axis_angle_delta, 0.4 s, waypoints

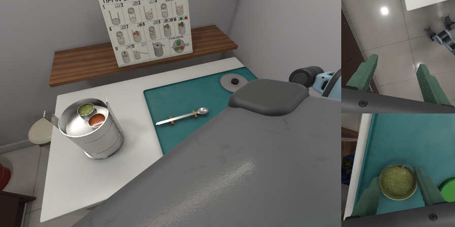R 173 -606 29, -3 15 -99, 99 17 0, 53. L 368 339 318, -1 0 -100, -74 -67 0, 62. Base. Head -39 54. Camera 159 -46 568, 46 -37 -81, -63 -78 0

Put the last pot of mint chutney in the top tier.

right position: 0.7 1.0 3.5; rotation: 0.52 0.80 0.30 0.1; gripper: 5.0
base: 0.0 0.0 0.0
